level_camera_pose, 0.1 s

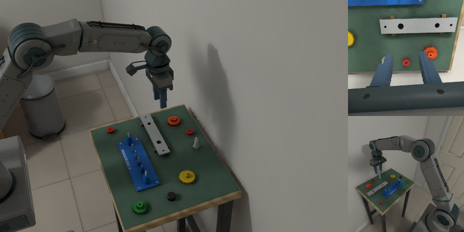R -63 822 1016, 0 100 0, -43 0 90, 40. Base. Camera 1014, -1 66 75, 100 2 0
R484706504500600500457500590040 B500500500

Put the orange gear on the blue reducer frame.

R489713515501600500457500590040
